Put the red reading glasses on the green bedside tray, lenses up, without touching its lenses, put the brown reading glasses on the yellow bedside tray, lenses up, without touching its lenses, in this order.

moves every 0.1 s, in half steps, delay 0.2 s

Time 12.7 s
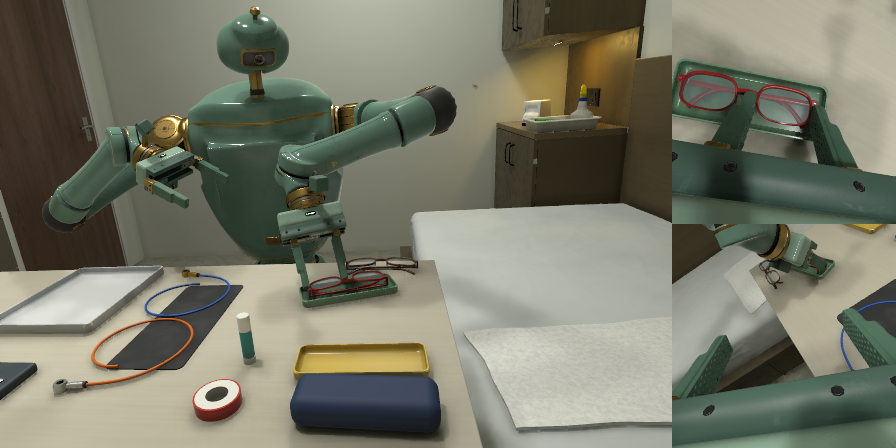C517 R434540455582544464453516413110e333554500 L490574409517580443402507481053e547510462

hold
hold
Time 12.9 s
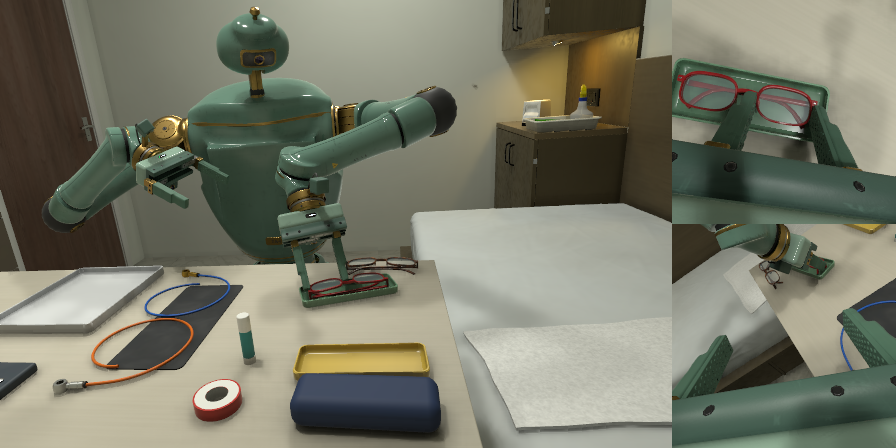C517 R434539455582544464453516413110e333554499 L490574409517580442402507481053e547511462

L500500500501500502509
hold
hold
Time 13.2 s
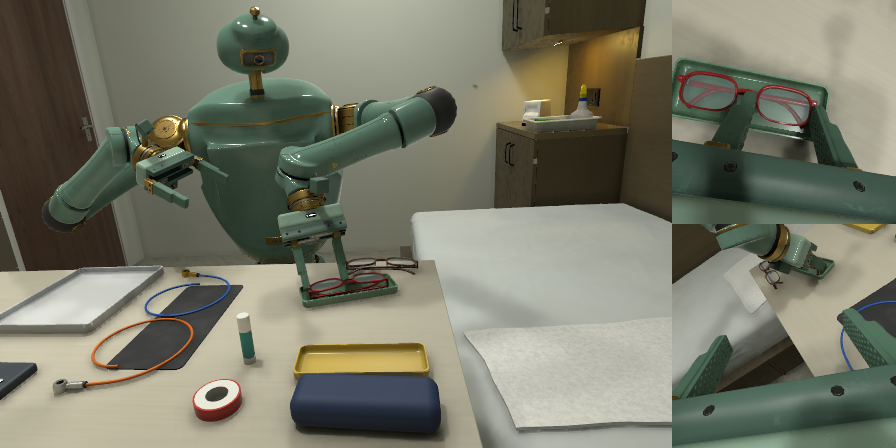C517 R434539455582544464453516413110e333554500 L490574409517580443402507481056e547511462

hold
L501486502
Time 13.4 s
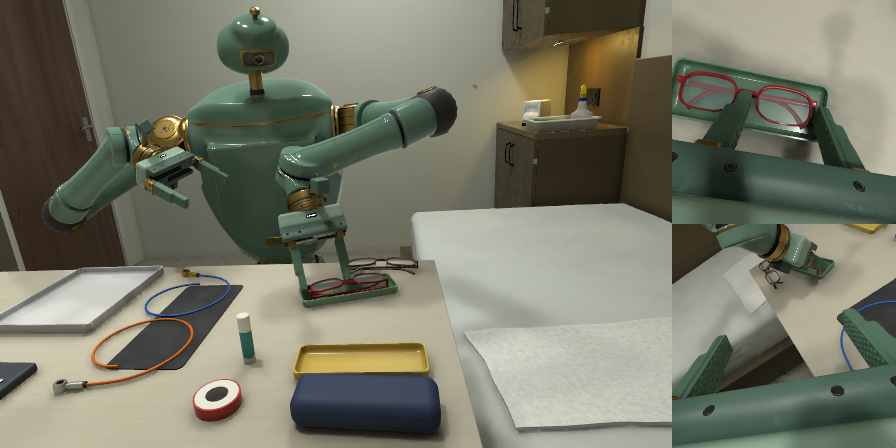C517 R434539455582544464453516413110e333554500 L490574409516580443402506481062e547511462

L501472502
L505464509499502498500
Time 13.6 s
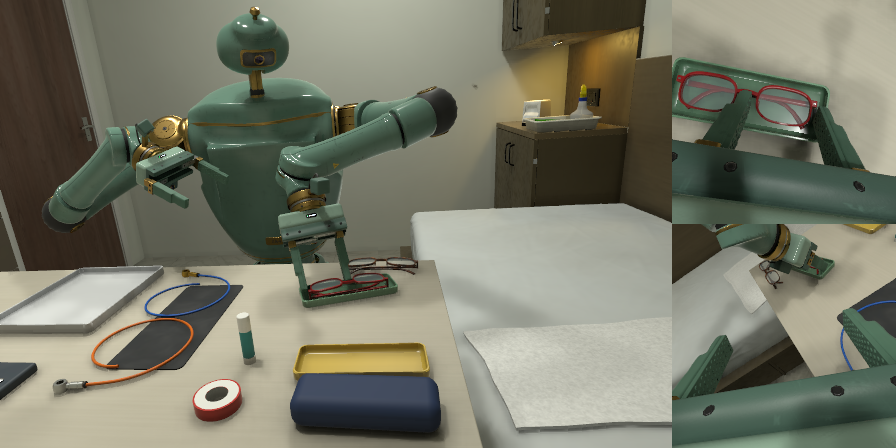C517 R434540455582544464453516413110e333554499 L490573409516580443402506481062e547510463

L513462520499506498500
L526470533500516500500
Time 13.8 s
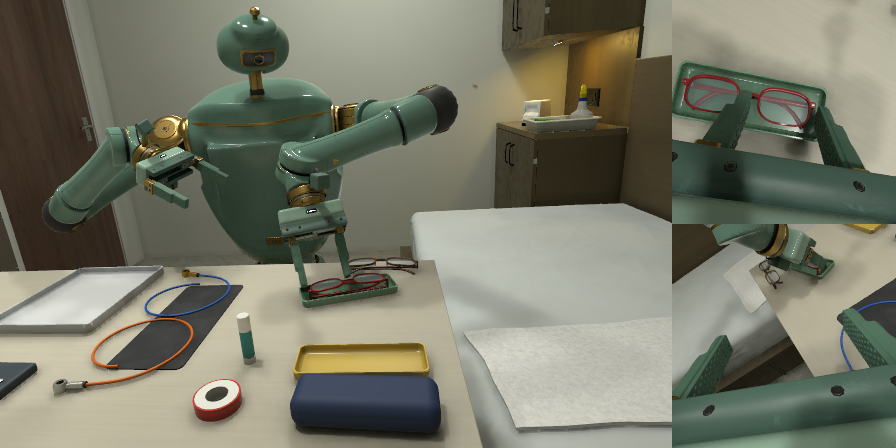C517 R434539455582544464453516413110e333554499 L490570409516580443402506481062e548508463

L535480544501524502500
L538492552501528502500
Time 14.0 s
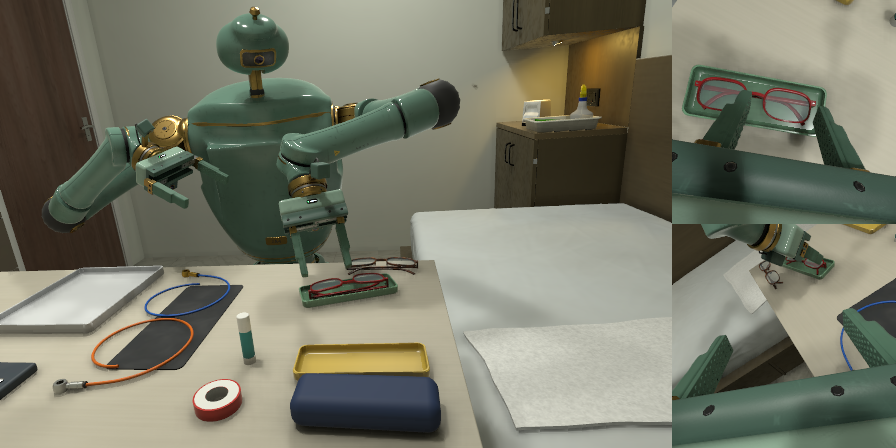C517 R433539455582544464453516413110e333554500 L492566412514580442401507485062e553506467

L536500553500528500500
L536510553500528500500
